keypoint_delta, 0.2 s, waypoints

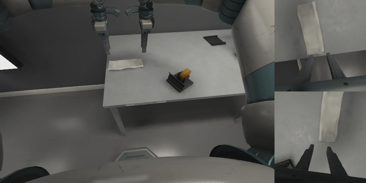R 39 379 600, -1 100 2, -10 -2 99, 42. L -176 379 578, -1 100 2, 10 2 -99, 42. Base. Head -6 54. Camera 1385, 0 82 58, 100 0 0

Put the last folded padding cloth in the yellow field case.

R491552506502496490501502490 L491552505503498489502504489 B500500500
